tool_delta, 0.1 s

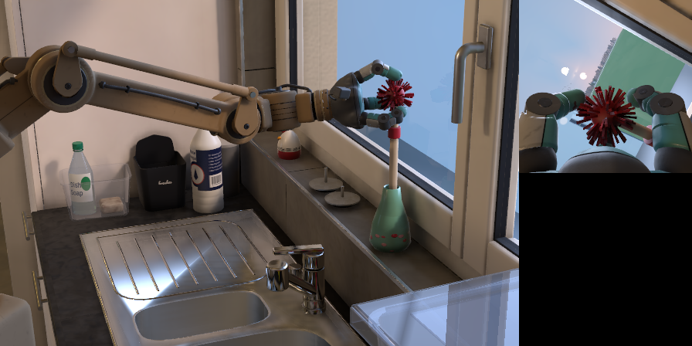R 243 431 1573, 98 -14 -11, 15 99 6, 57, tips 0 -38 119, 35 20 119, -33 19 119. Camera 907, -1 35 94, 100 3 0

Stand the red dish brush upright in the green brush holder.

R502525496500500500485t500511496i485492494m515491492
